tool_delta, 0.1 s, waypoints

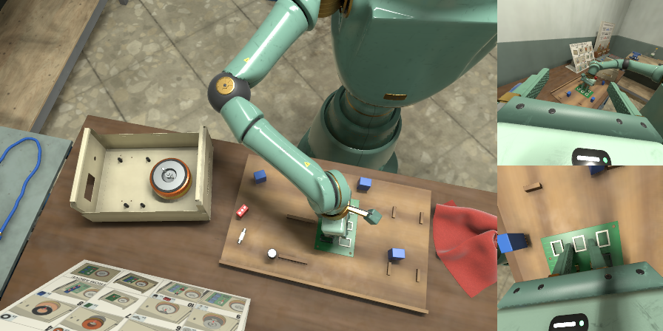R 196 867 215, 34 94 -8, -22 0 -98, 30. L 589 488 298, -91 13 -40, -40 6 92, 110. Camera 892, -4 92 40, 100 4 0

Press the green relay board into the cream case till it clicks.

R500500501501499500471 L500500500499500500500
